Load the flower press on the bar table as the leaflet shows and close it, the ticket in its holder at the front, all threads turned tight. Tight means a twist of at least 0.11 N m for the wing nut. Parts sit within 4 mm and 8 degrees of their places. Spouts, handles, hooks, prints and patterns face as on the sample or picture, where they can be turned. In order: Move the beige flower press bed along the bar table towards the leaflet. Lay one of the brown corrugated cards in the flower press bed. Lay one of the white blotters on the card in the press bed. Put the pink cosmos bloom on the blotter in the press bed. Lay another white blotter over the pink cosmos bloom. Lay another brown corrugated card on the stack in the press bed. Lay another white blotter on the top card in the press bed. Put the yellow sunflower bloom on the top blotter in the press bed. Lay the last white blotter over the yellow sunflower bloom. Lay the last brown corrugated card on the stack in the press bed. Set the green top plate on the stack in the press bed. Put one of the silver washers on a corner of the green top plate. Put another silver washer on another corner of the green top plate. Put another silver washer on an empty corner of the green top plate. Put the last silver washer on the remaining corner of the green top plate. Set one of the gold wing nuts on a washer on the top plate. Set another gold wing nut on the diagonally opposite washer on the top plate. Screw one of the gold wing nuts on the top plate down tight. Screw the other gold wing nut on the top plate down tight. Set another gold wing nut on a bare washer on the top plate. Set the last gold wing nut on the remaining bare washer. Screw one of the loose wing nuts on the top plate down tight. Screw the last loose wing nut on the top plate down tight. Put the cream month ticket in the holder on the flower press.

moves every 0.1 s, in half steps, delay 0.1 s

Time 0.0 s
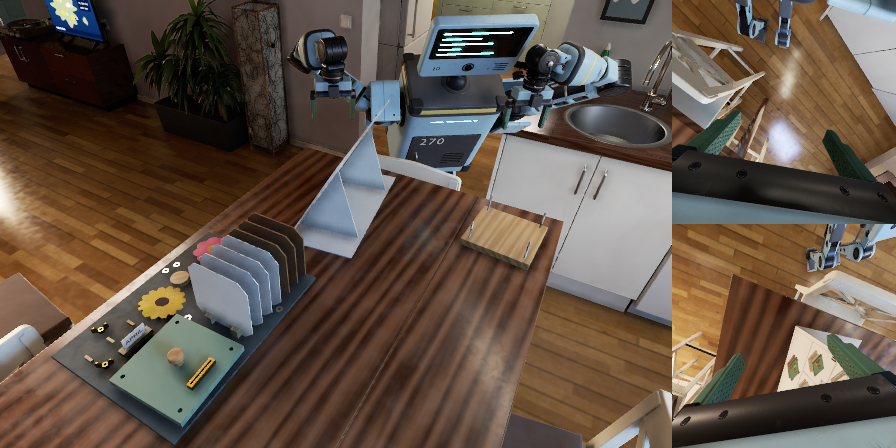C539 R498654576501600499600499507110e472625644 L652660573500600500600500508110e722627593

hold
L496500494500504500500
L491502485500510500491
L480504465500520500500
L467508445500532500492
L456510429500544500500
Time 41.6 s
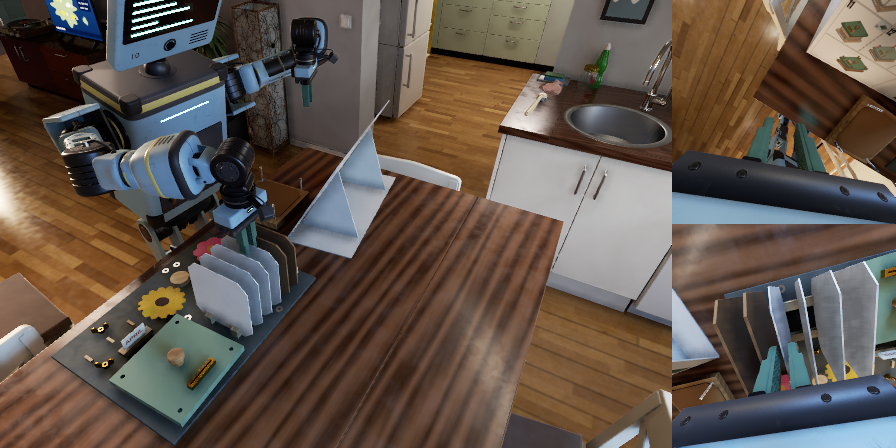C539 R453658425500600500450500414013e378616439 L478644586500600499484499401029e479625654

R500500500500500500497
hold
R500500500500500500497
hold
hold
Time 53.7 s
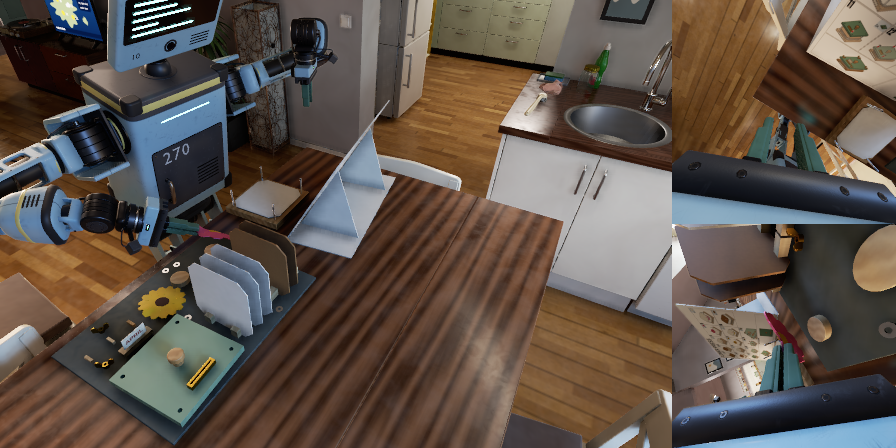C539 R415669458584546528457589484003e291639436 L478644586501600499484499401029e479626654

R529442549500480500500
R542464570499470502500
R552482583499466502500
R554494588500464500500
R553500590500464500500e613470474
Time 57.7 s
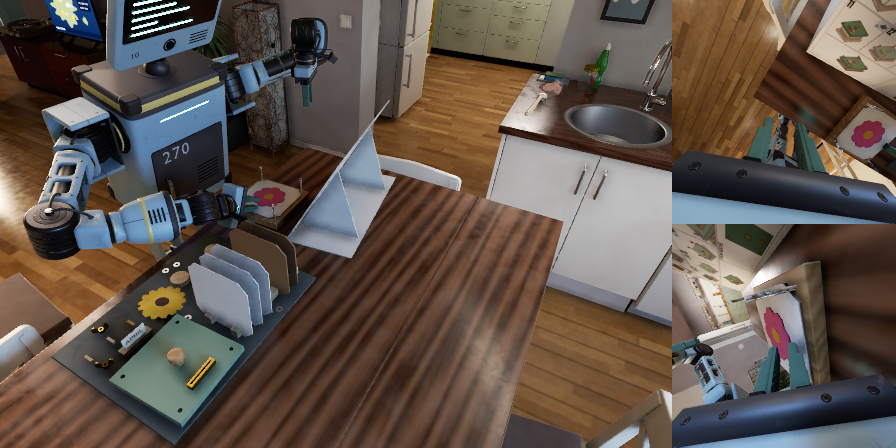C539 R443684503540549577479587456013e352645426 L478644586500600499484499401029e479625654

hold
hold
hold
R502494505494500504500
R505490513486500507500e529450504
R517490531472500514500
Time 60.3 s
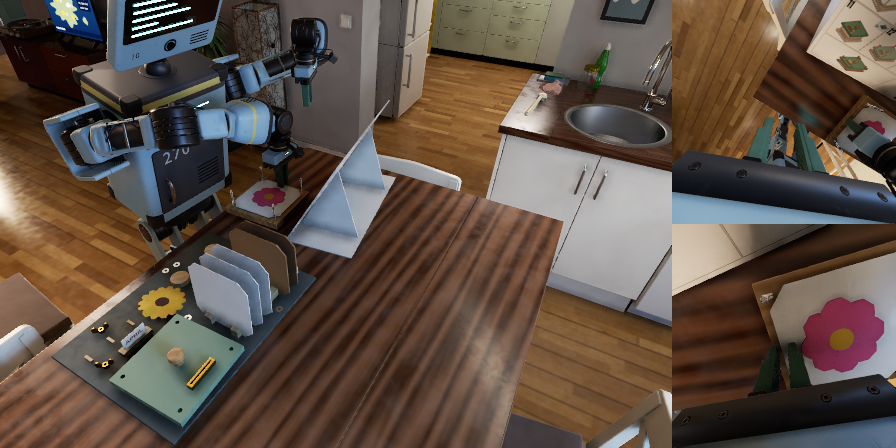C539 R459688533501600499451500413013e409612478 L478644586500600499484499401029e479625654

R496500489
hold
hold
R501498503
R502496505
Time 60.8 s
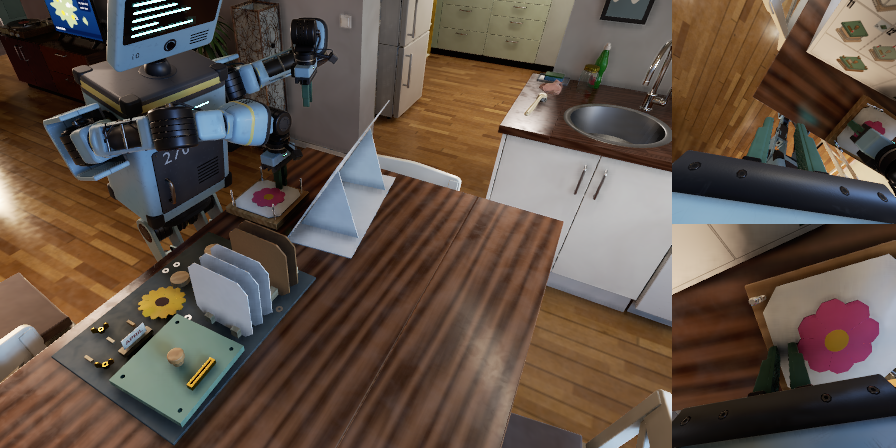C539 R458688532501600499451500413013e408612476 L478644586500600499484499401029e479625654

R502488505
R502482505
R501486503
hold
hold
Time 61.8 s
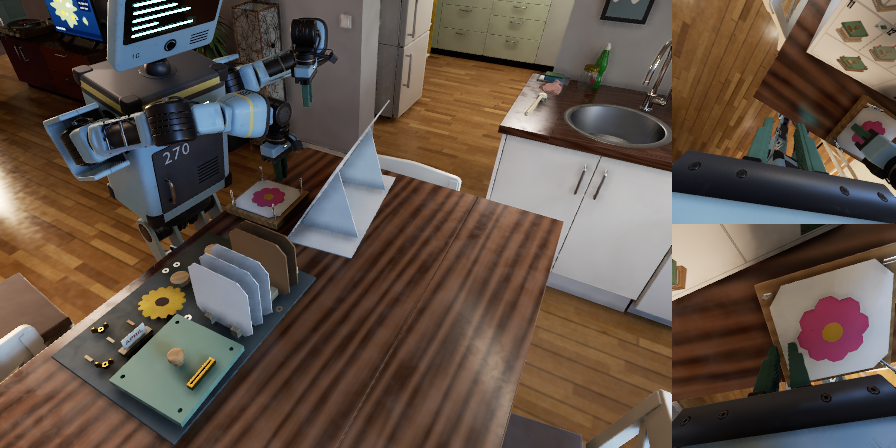C539 R459680533501600499451500413013e407609477 L478644586500600499484499401029e479625654

R496416468
R494430443
R494450417
R494464402
R495472395
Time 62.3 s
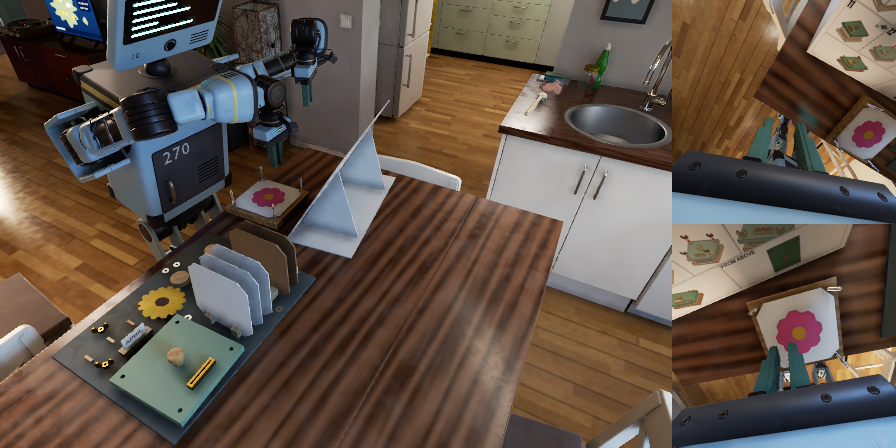C539 R458662518501600499451500413013e400601469 L478644586500600499484499401029e479625654

R494474393
R494476393
R494478393
R494482393
R494484393500502500503
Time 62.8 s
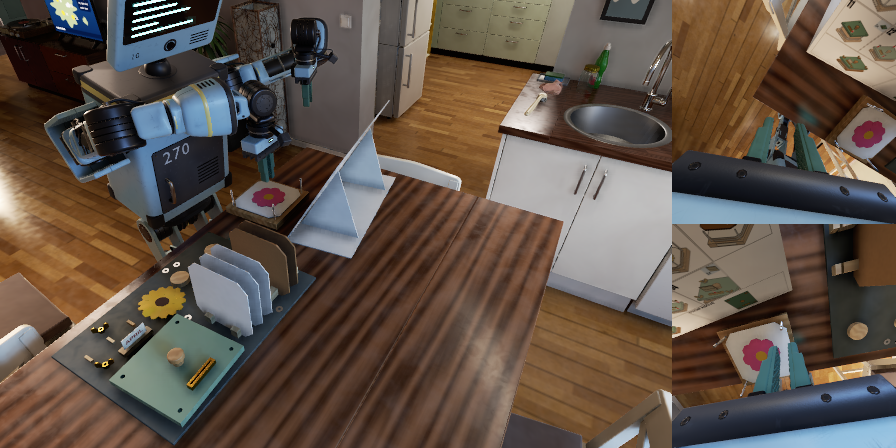C539 R456655488501600499451500413013e388601454 L478644586500600499484499401029e479625654

R494486393e464504467
R494488393e468504473
R494490393e472508475
R493492390
R494496391
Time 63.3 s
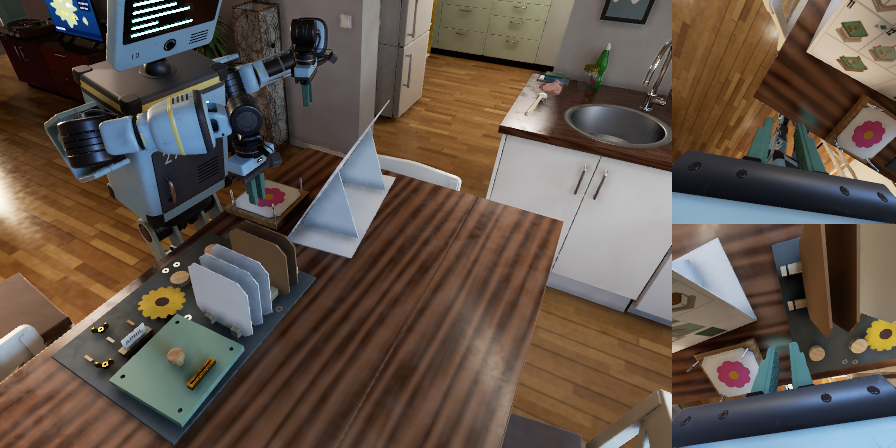C539 R454651458501600500450500413016e378603445 L478644586500600499484499401029e479625654

R494494391
R494498391
R494498393
R494498397
R494500406
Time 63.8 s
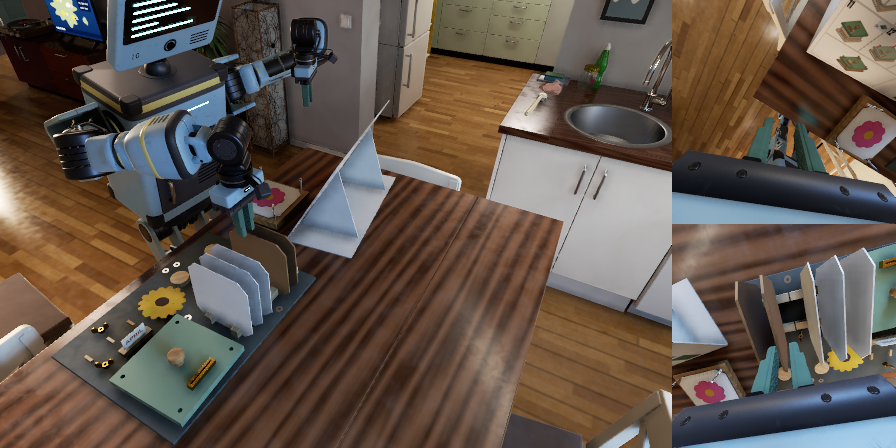C539 R452650428501600500450500413016e376608441 L478644586501600499484499401029e479625654

R496500433
R498500460
R500500480
hold
hold
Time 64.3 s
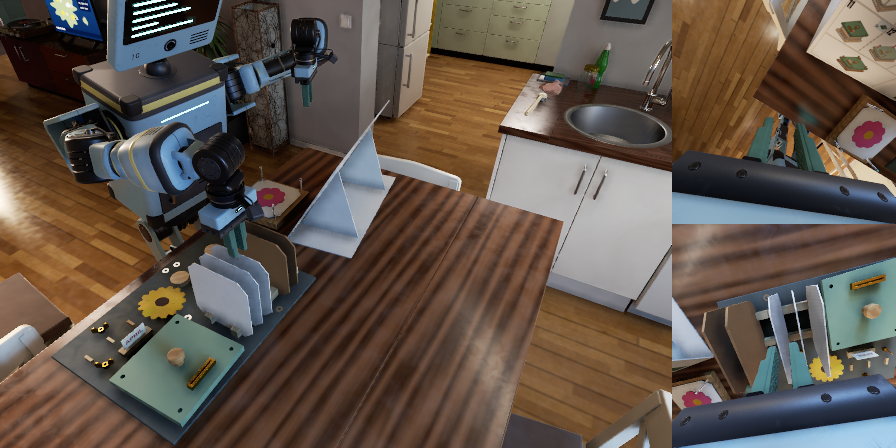C539 R451650415500600499450500413016e379611442 L478644586501600499484499401029e479625654

hold
hold
R499506506
R495512511
R493524512
R493532512
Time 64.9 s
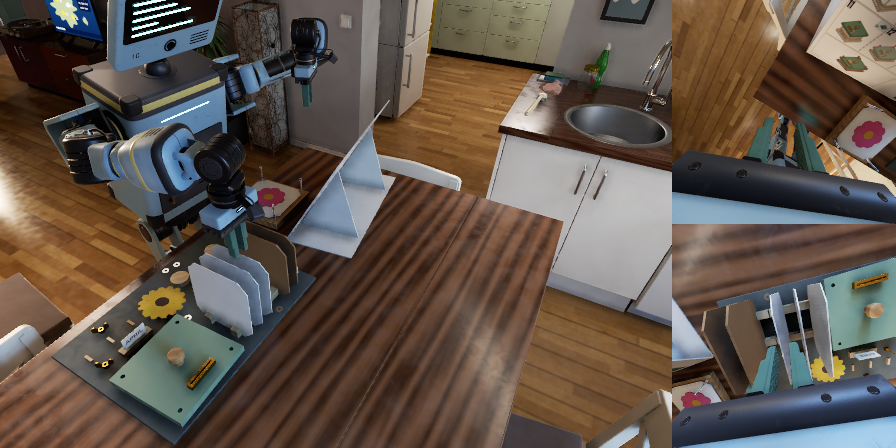C539 R450652416500600499450499413016e378611441 L478644586500600499484499401029e479625654

R496530509
R498520504
R499512502
hold
hold
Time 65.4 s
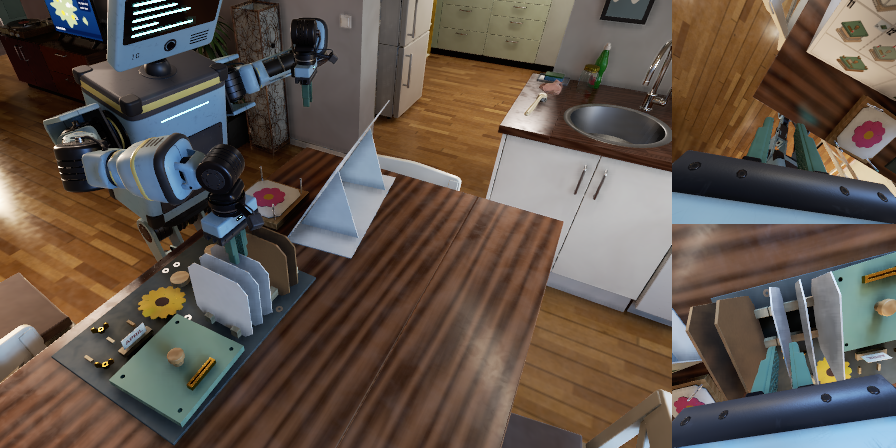C539 R449658418500600499450499413016e375613438 L478644586500600499484499401029e479625654

R500498500500500500497
hold
R500500500500500500497
hold
R500500500500500500497
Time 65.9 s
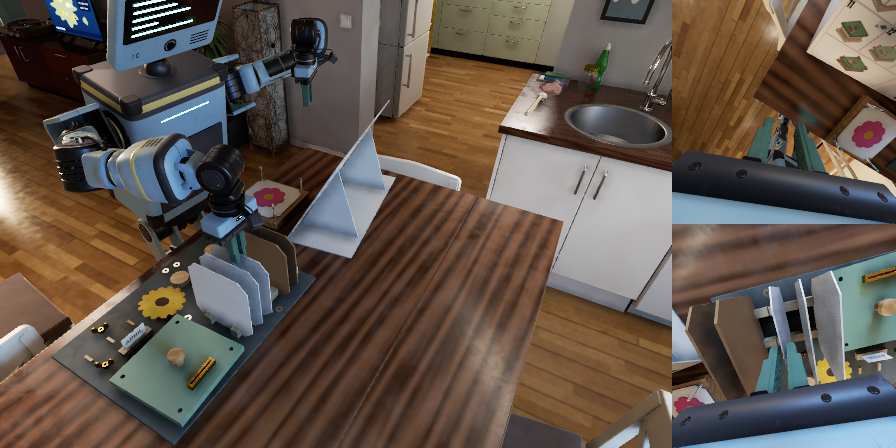C539 R449658418500600499450499413010e375613438 L478644586500600499484499401029e479625654

hold
R500500500500500500497
hold
hold
R500486500
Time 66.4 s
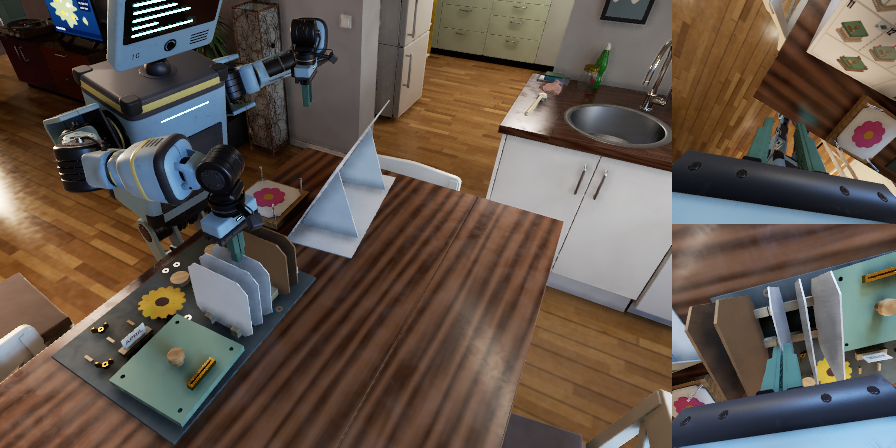C539 R449658418500600499450499413001e375613438 L478644586500600499484499401029e479625654

R500468500
R497440501
R492420503
R482404506503498497500
R472402510506498496500e483454514
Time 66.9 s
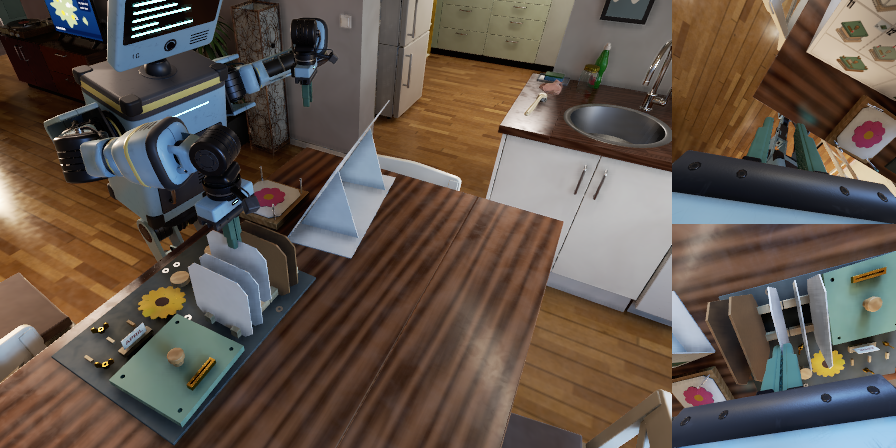C539 R448646418501600499450500413001e376608441 L478644586501600499484499401029e479625654

R464402519509498493500
R462406532515498491500
R465420552523498488500
R471436573528498486500
R481466590534498482500
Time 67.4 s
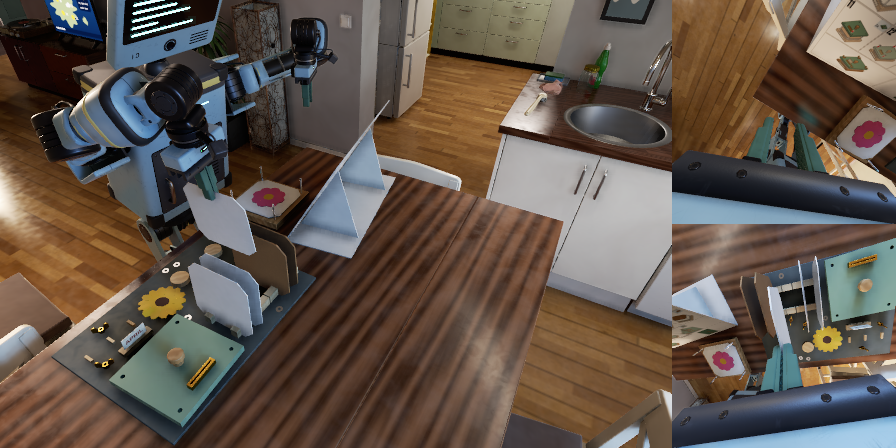C539 R440620426509599512452514413001e368598442 L478644586500600499484499401029e479625654

R488494604537500479500
R495518609536500481500
R502534607536500483500e449538467
R508548603533500484500
R510556598531500483500
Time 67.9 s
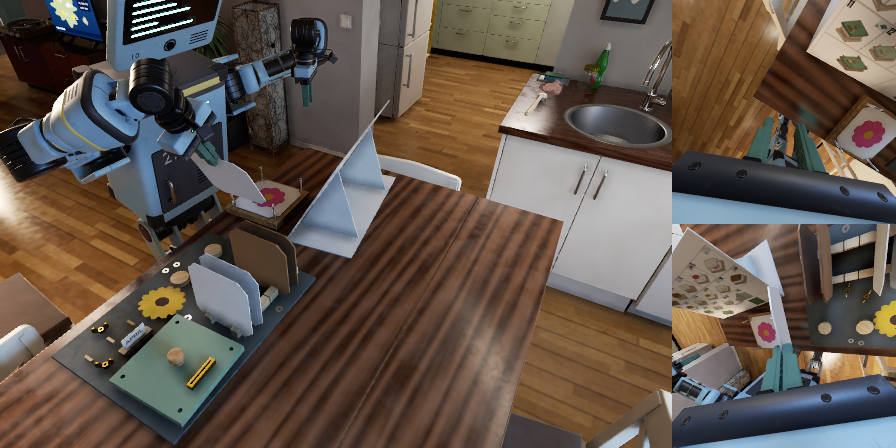C539 R437619453525587541459549423001e352604433 L478644586500600499484499401029e479625654

R510560593530498485500
R512564590528498486500
R513570586526500485500
R512572584526500485500
R510572583527498488500
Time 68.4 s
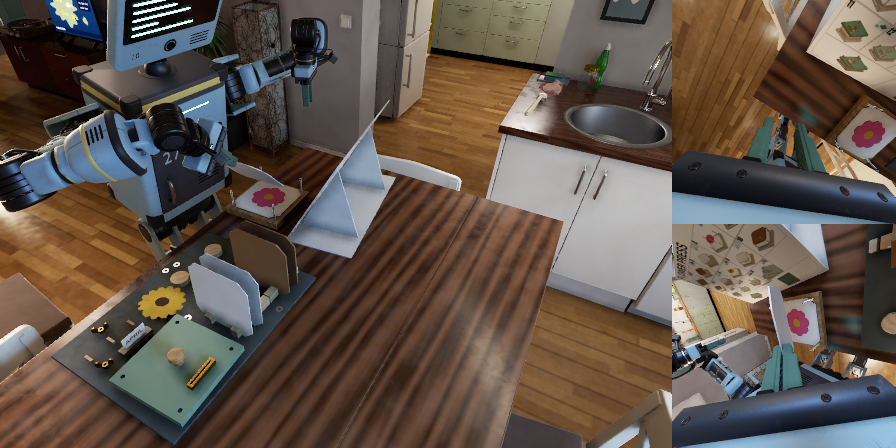C539 R440636478537569562468572438001e346617427 L478644586500600499484499401029e479625654

R509572580529498488500
R507570575527498488500
R507564566522498490500e512546497
R504548547513500495500e513530501
R503530529508500497500e508520501
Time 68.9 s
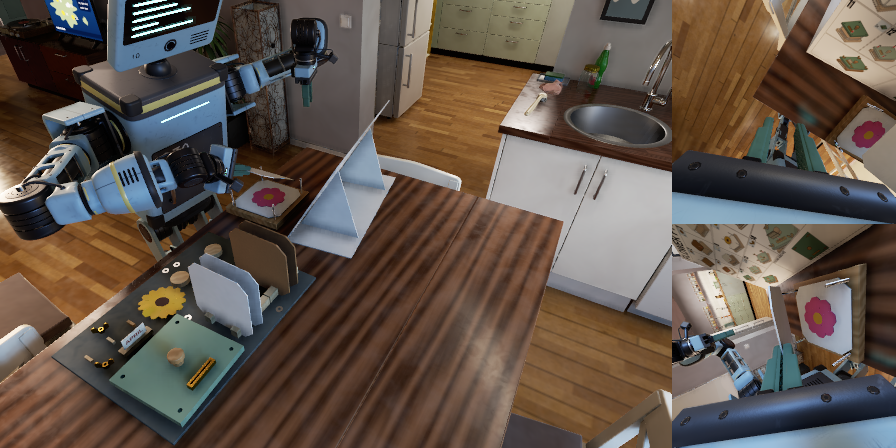C539 R442654499542548577478588457001e348632425 L478644586500600499484499401029e479625654

R501514513e504510500
Re503506499
R500500500
hold
hold
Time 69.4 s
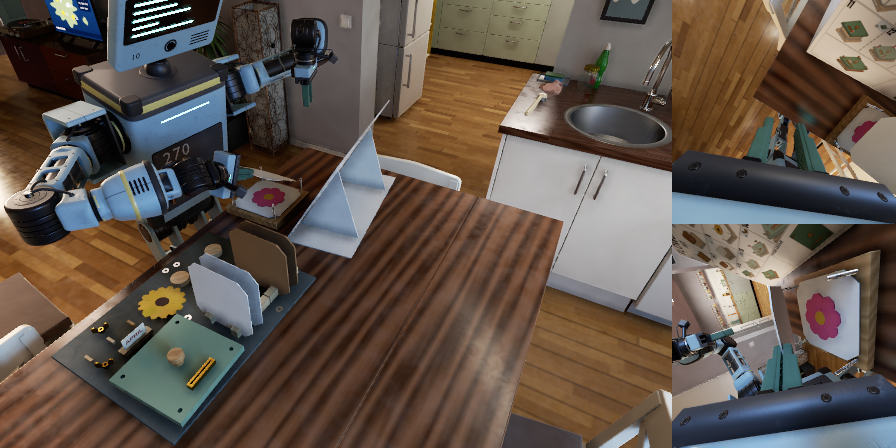C539 R443658503542545579480589460001e349634425 L478644586501600499484499401029e479625654

R500510500
R502520501
R501536503
R500550504
R501548507
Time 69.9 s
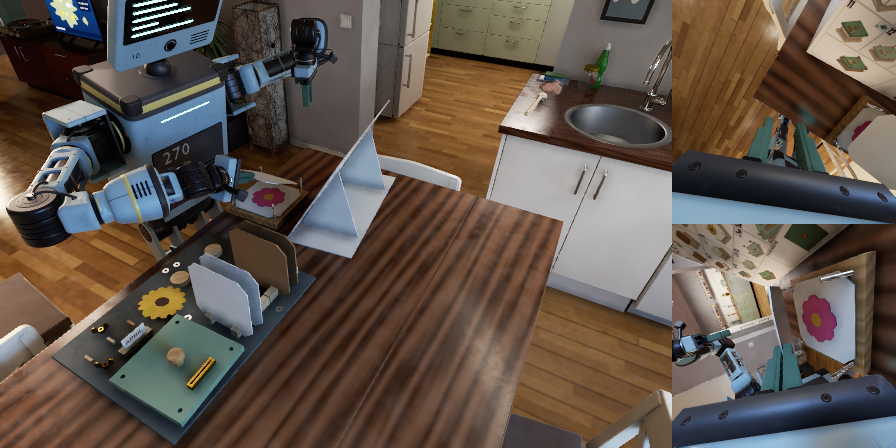C539 R443662503542545579480589460001e350637425 L478644586500600499484499401029e479625654

R504538511498500499500
R506526511
R505516509500500500515
R503508503
hold
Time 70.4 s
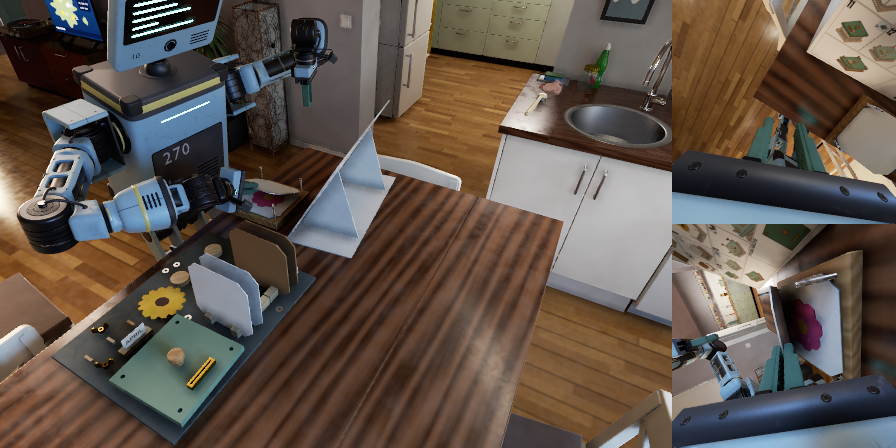C539 R444672506542545578480589459011e352641426 L478644586501600499484499401029e479625654

hold
R500500500497500501500
R500502500489500506500
R498508499480500511500
R495522491477500512500
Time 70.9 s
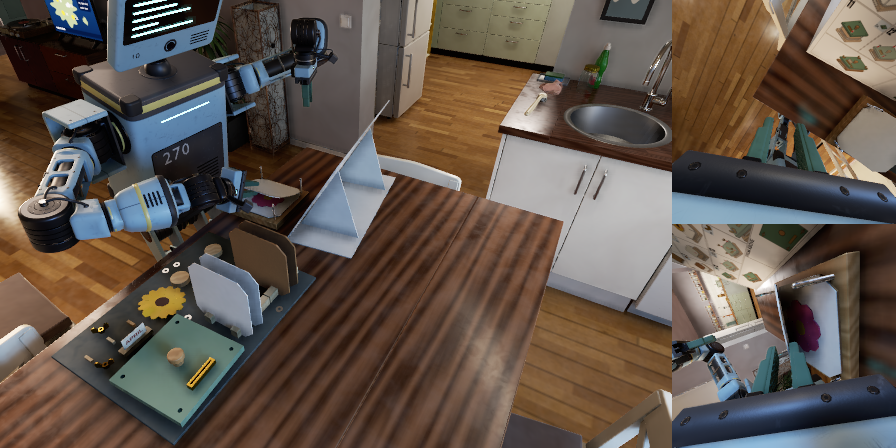C539 R444672506541549577478587456016e353639426 L478644586500600499484499401029e479625654

R492538483480500511500
R491544481486500507500
R492542483
R492536488
R495528491
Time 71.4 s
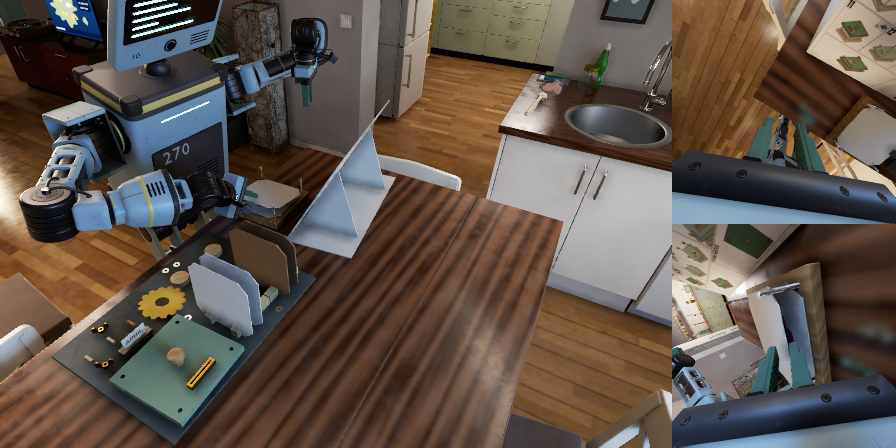C539 R442682502537563568472578444016e355634426 L478644586500600499484499401029e479625654

R496516489
R493508486
R492502483
R492500483
R496500489
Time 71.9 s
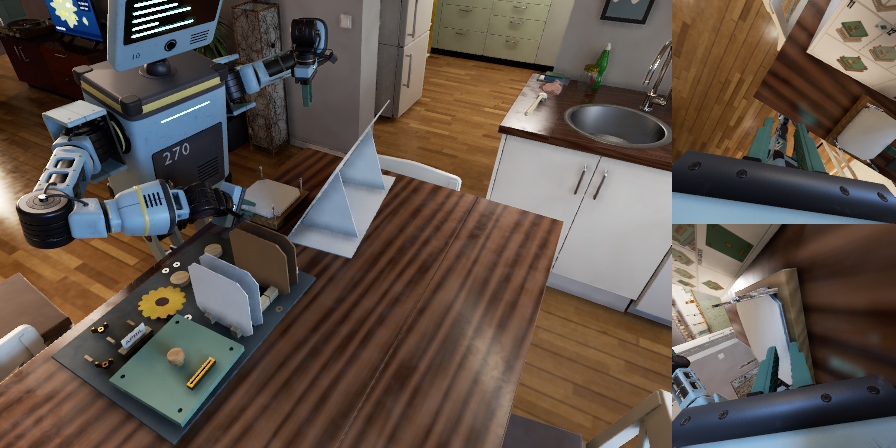C539 R440686499537563568472578444016e352637426 L478644586501600499484499401029e479625654

hold
hold
hold
hold
R500486500
R500470500
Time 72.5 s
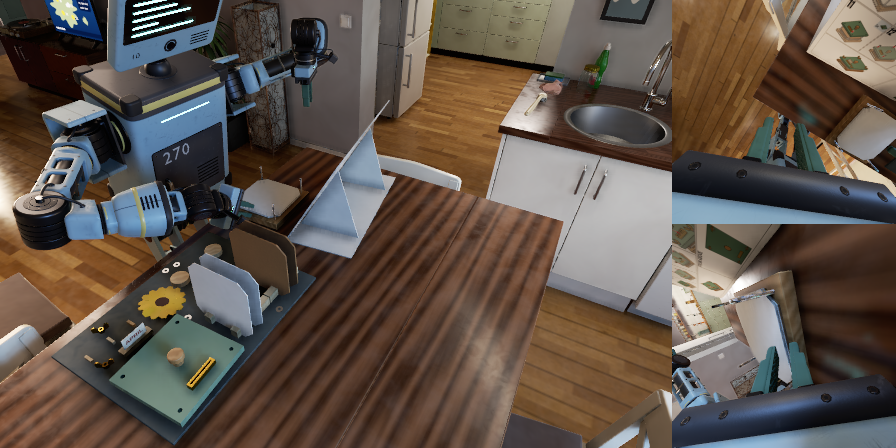C539 R439686497537563568472578444016e351638425 L478644586500600499484499401029e479625654

R501444498e496468500
R502424494499500502500e495456502
R509416478491500505500
R519422456483500510500
R528438434474502515500
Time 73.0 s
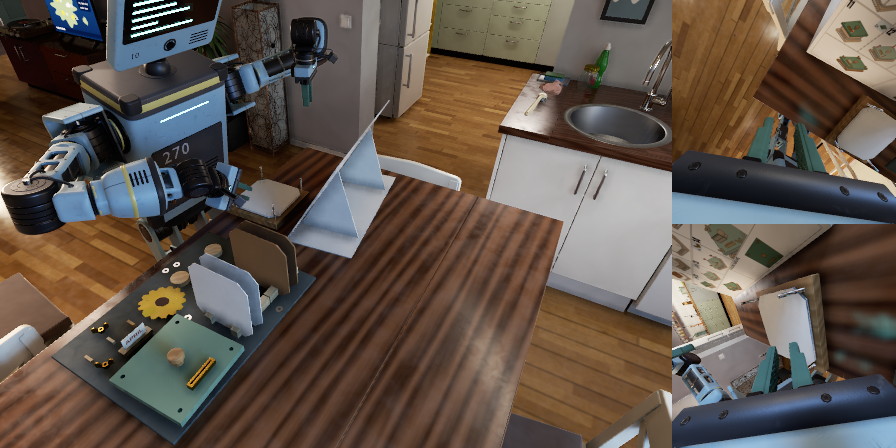C539 R441668494536567565470574440016e350628426 L478644586501600499484499401029e479625654

R535452417467502516500
R539460410464502517500
R537464407464502519500
R539468404465502520500
R540472402465502520500e561454541
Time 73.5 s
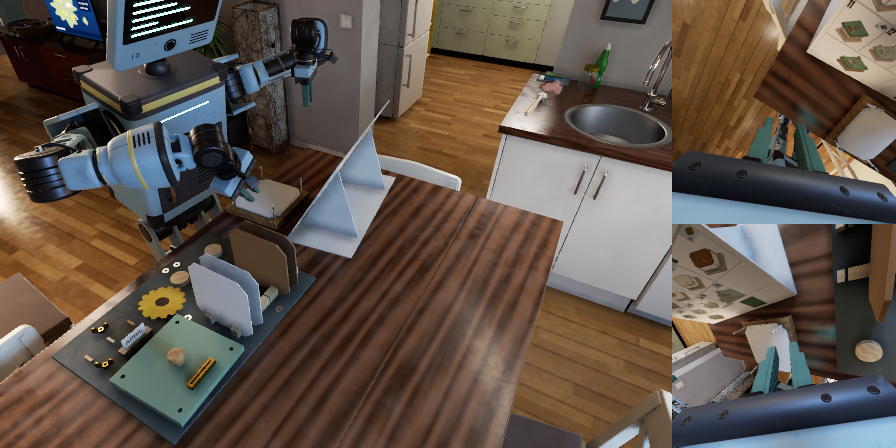C539 R450655470523588541458547422016e360614432 L478644586501600499484499401029e479625654

R541478400464502519500
R541484400461502520500
R538494405464502519500
R534500415467502516500
R525504437475502513500
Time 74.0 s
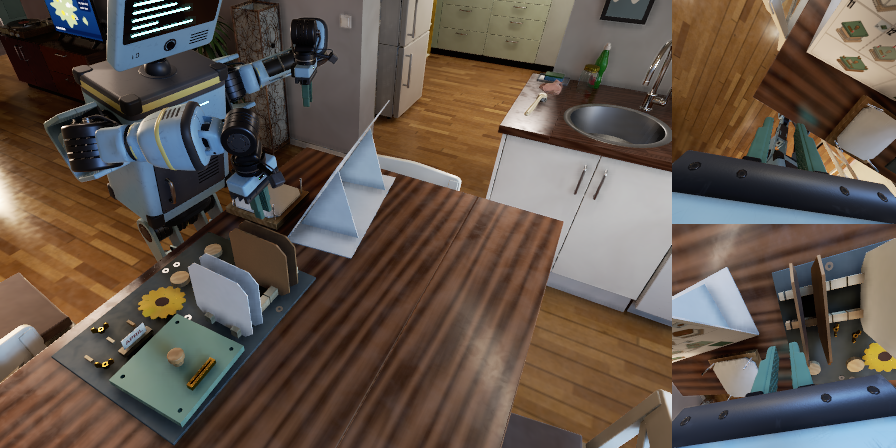C539 R461650444506599509451511414016e379605444 L478644586501600499484499401029e479625654

R517504461483500508500
R508504482
R501504494497500501500
hold
R500502500
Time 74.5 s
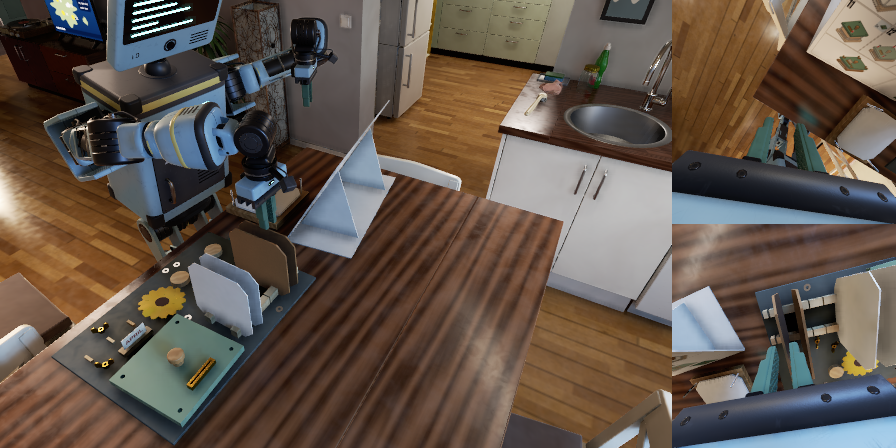C539 R463650437501600500450500413016e387606451 L478644586501600499484499401029e479625654

hold
hold
R497506503
R491514505
R489524506
R491532505
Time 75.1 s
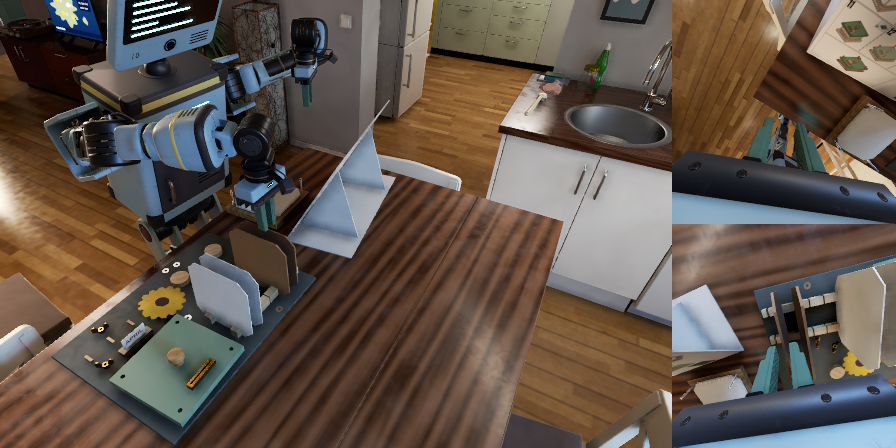C539 R462652437501600499450500413016e386606449 L478644586500600499484499401029e479625654

R494530504
R498522504
R500510500
hold
hold
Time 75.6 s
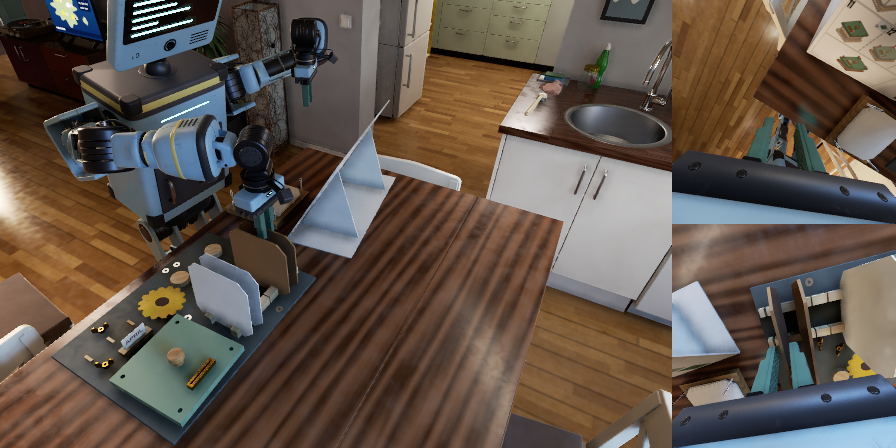C539 R461658438501600499450500414016e384608446 L478644586500600499484499401029e479625654

R499500502500500500497
hold
R500500500500498500497
hold
R500500500500500500497
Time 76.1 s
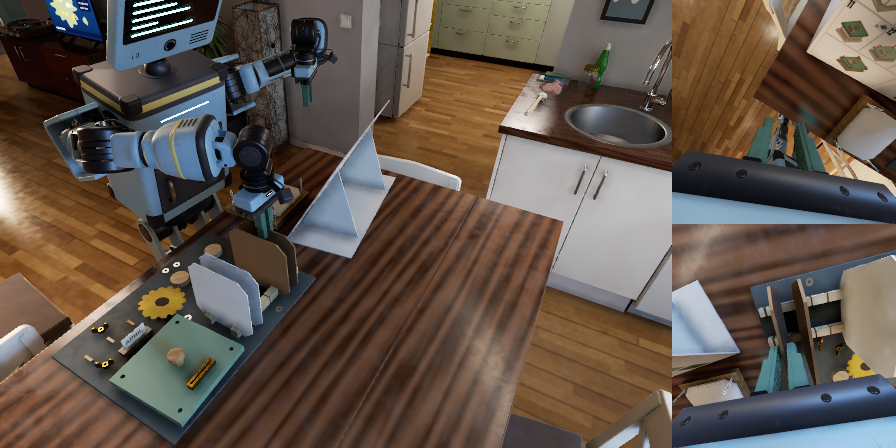C539 R461658438501600499450500413010e384608446 L478644586500600499484499401029e479625654

hold
R500500500500500500497
hold
hold
hold
R502500501500500500500
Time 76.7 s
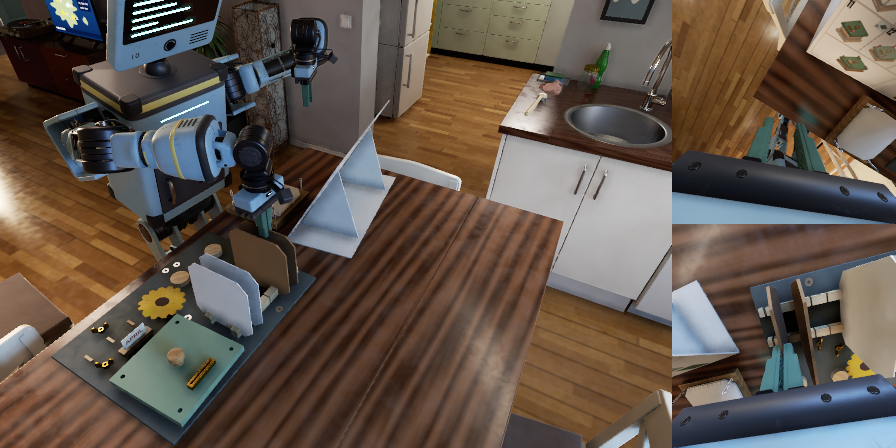C539 R461658438501600499450500413002e384608446 L478644586501600499484499401029e479625654

R502498501500500500508
R500488500
R499472502
R497446507503500499500
R494428519506500496500
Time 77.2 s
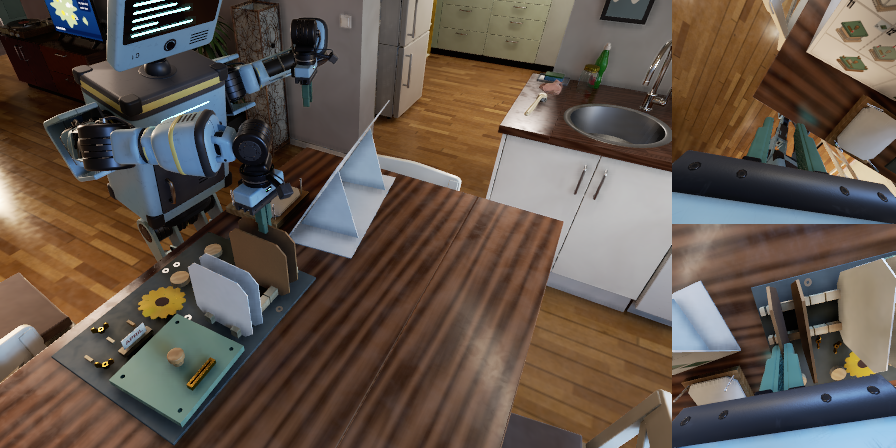C539 R461654438500600499450499413003e384607447 L478644586500600499484499401029e479625654

R488424543518498488500
R484430563531498483500
R480446572540498478500e449490467
R480464576543498477500e437504460
R476484586544498478500e437520454
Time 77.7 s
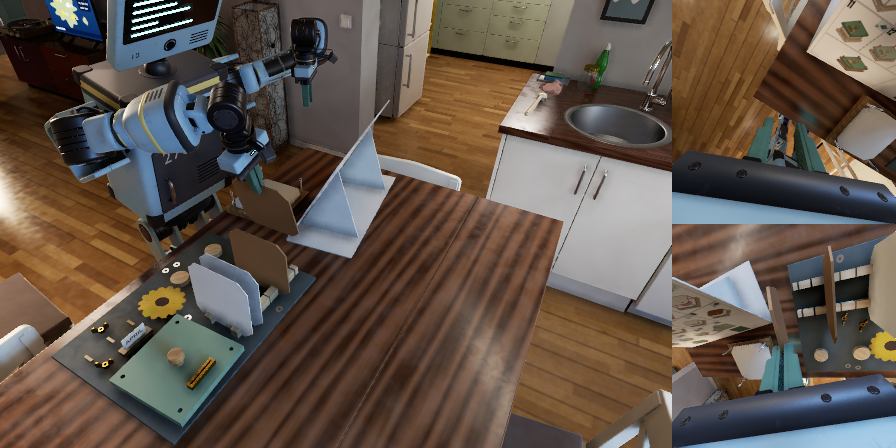C539 R457636453515596523454528416003e375601444 L478644586500600499484499401029e479625654

R473500595544498478500
R470514600542498479500
R470524600539498480500
R469534598536500481500
R471538594538500482500
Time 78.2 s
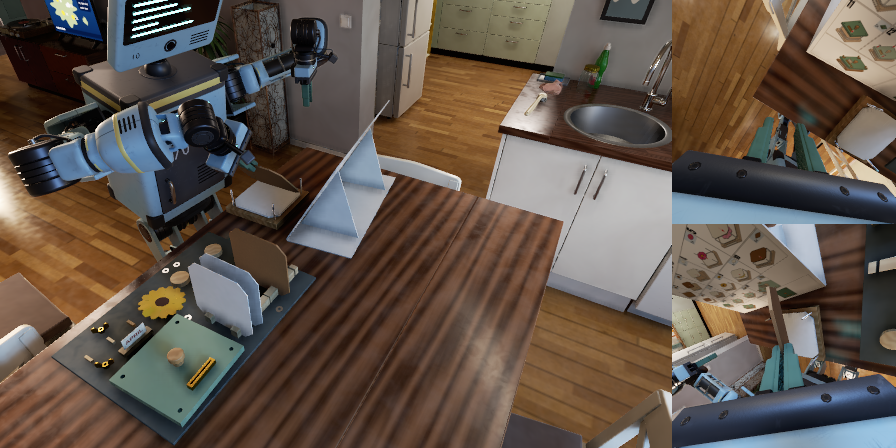C539 R450638479532576557465565433003e359610432 L478644586501600499484499401029e479626654

R471542592539498480500
R474546587539498480500
R477556569530498485500
R484562548520498489500e489552491
R492552525511500494500
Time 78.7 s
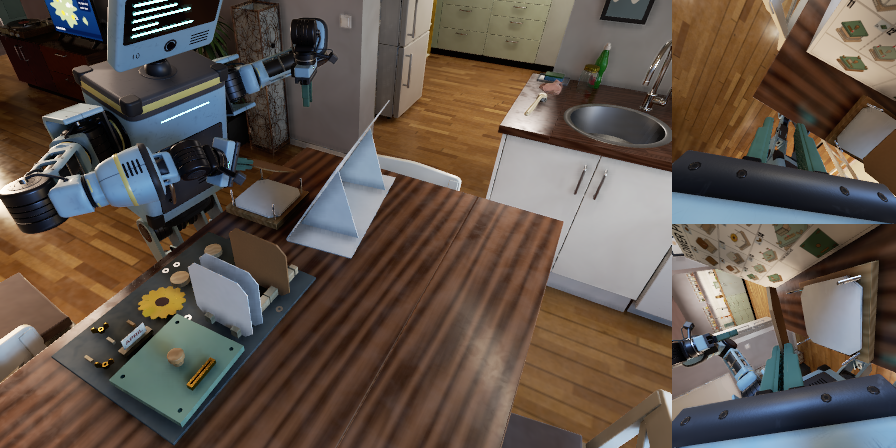C539 R443651501542549577478587457003e350627426 L478644586500600499484499401029e479626654

R498536510
R499520502
hold
hold
hold
R502508501
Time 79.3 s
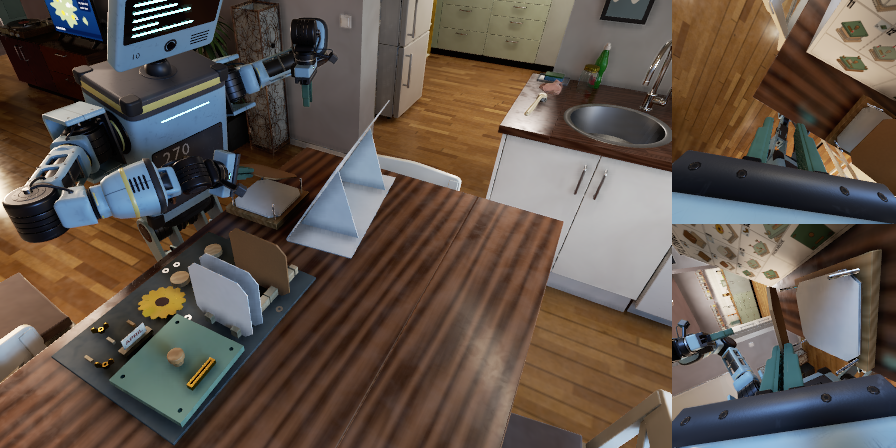C539 R442658503543545578480589459003e349633425 L478644586501600499484499401029e479625654

R502518501
R501534503
R502546505
R504544506
R505534509
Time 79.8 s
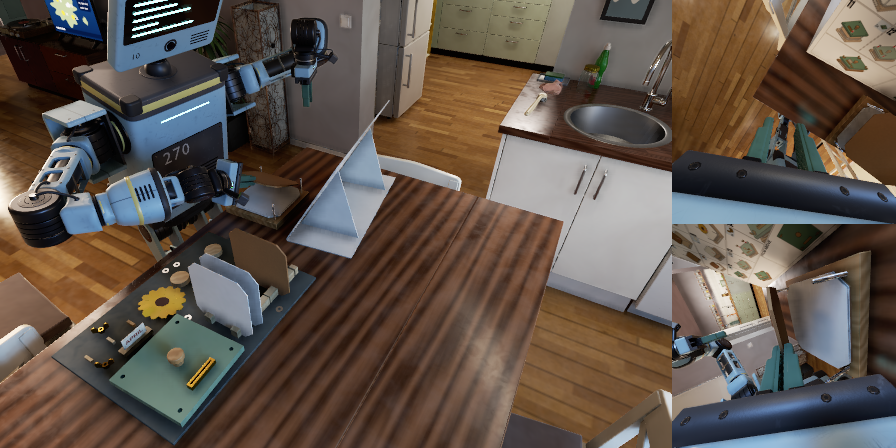C539 R443666504542545578480589459003e350636425 L478644586500600499484499401029e479626654

R507524509
R505516509500500500513
R502508505
hold
hold
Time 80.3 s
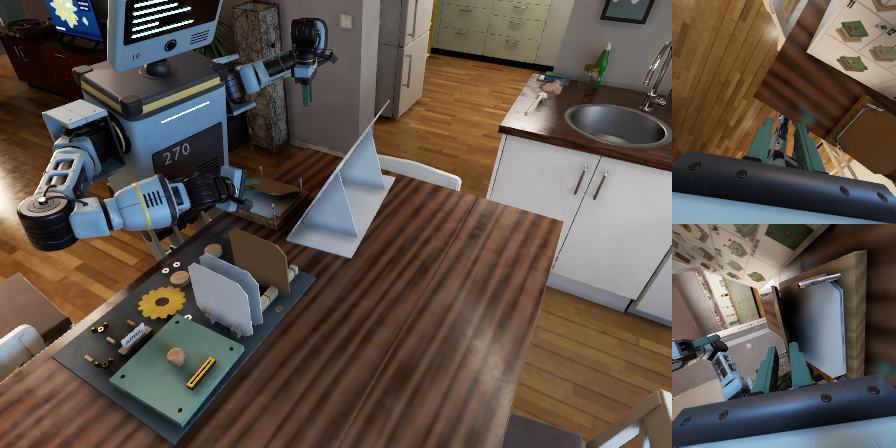C539 R444671506543545578480589460016e353639426 L478644586501600499484499401029e479625654

R500500500497500501500
R500504500489500506500
R499510497480500511500
R496522489477500512500
R492536483480500511500
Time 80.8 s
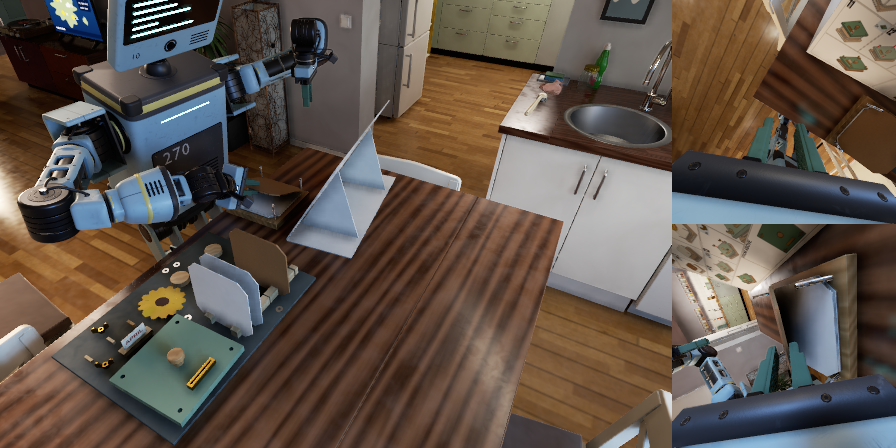C539 R444672505540555573475583451016e355634426 L478644586501600499484499401029e479625654

R491544481486500507500
R491544481
R493538486497500501500
R495526491
R494518489
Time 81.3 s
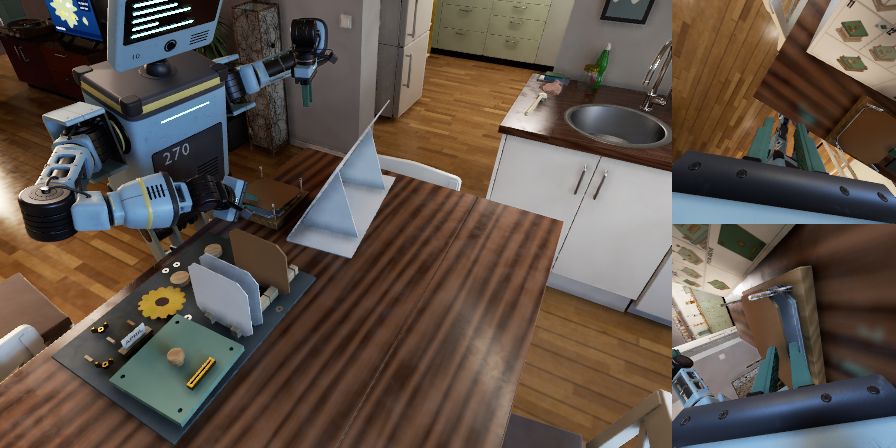C539 R442683501537563568472577444016e355633426 L478644586500600499484499401029e479626654

R493512486
R492504483
R492502483
hold
R499500497
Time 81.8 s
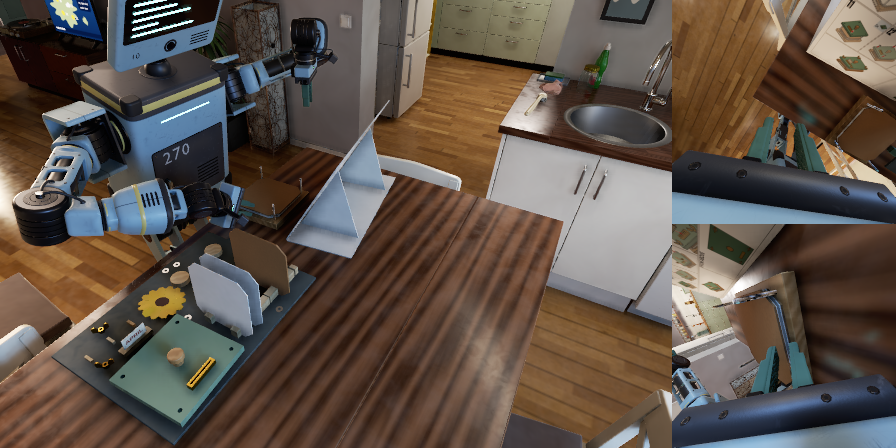C539 R440685497537563568471577444016e351635426 L478644586501600499484499401029e479625654

hold
hold
R500488500e499486502
R501472498
R501446494
R501430483497500501500
